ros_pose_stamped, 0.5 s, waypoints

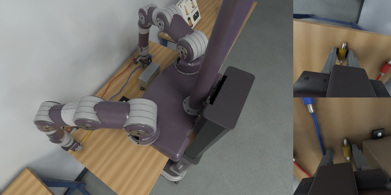R 433 -332 15, 0 -1 -100, -100 2 0, 51. L 439 406 14, -1 0 -100, 100 -2 -1, 30. Base. Camera -92 331 968, 33 -39 -86, -83 -55 -6
right_pose: {position: {x: 0.4333, y: -0.3324, z: 0.0154}, orientation: {x: 0.700, y: -0.714, z: 0.004, w: 0.003}}
right_gripper: {position: 0.0510}
left_pose: {position: {x: 0.4392, y: 0.4057, z: 0.0140}, orientation: {x: -0.716, y: -0.698, z: 0.003, w: 0.001}}
left_gripper: {position: 0.0299}
base: {forward: 0.0000, left: 0.0000, turn_left: 0.000}

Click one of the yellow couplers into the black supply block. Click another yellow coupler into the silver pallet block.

right_pose: {position: {x: 0.4343, y: -0.3322, z: 0.0147}, orientation: {x: 0.700, y: -0.714, z: 0.002, w: 0.002}}
right_gripper: {position: 0.0000}
left_pose: {position: {x: 0.4391, y: 0.4050, z: 0.0140}, orientation: {x: -0.716, y: -0.698, z: 0.003, w: 0.001}}
left_gripper: {position: 0.0000}
